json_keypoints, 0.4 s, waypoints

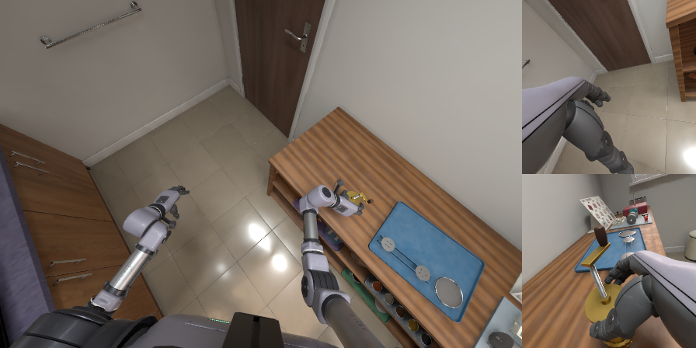R 461 -380 101, 55 -52 -66, -68 -73 1, 66, tips 15 4 124, 24 84 125, 5 87 125, -12 43 56, -28 40 51. L 315 382 116, 0 0 -100, -100 0 0, 96, tips 15 12 123, 26 -105 124, 5 -106 125, -16 -106 122, -40 -102 103. Base. Camera 215 8 887, 36 6 -93, 16 -99 0
{"right": {"points": [395.0, -317.8, 179.9, 490.3, -348.3, 100.9, 431.6, -411.6, 101.6], "thumb": [14.9, 4.1, 124.3], "index": [23.9, 84.2, 125.1], "middle": [5.0, 86.6, 125.2], "ring": [-11.8, 43.1, 56.0], "little": [-27.8, 40.4, 50.7]}, "left": {"points": [315.0, 382.3, 236.4, 257.2, 382.2, 116.3, 373.2, 382.2, 116.5], "thumb": [15.0, 12.0, 123.1], "index": [25.9, -105.4, 124.4], "middle": [5.0, -106.2, 125.3], "ring": [-16.1, -106.3, 121.7], "little": [-39.7, -102.0, 103.2]}, "base": [0.0, 0.0, 0.000]}

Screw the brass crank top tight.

{"right": {"points": [385.2, -330.8, 182.2, 485.1, -340.9, 102.4, 436.3, -417.3, 102.5], "thumb": [14.8, 0.7, 124.3], "index": [24.0, 87.5, 125.2], "middle": [5.0, 88.8, 125.2], "ring": [-11.7, 43.2, 56.0], "little": [-27.6, 40.5, 50.7]}, "left": {"points": [314.6, 383.3, 236.8, 256.8, 383.3, 116.7, 372.8, 383.3, 116.9]}, "base": [0.0, 0.1, 0.000]}
